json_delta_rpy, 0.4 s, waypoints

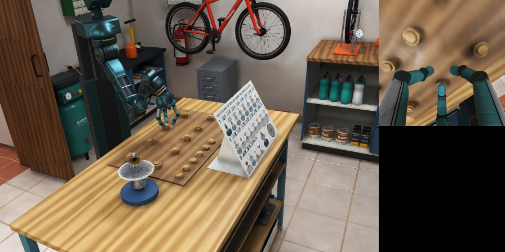R 491 119 89, 0 0 -100, -73 -68 0, 39, tips 0 -28 152, 24 14 153, -24 14 153. Base. Camera 1923 -578 849, -78 45 -45, 52 85 -7

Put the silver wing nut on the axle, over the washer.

{"arm": {"position": {"x": -0.3, "y": -0.4, "z": 0.2}, "rotation": {"roll": 0.1, "pitch": 0.0, "yaw": 0.0}, "thumb": {"thumb_x": 0.0, "thumb_y": -0.7, "thumb_z": 0.6}, "index": {"index_x": 0.2, "index_y": 0.4, "index_z": 0.1}, "middle": {"middle_x": -0.2, "middle_y": 0.4, "middle_z": 0.1}}, "base": {"forward": 4.1, "left": 0.5, "turn_left": 12.5}}
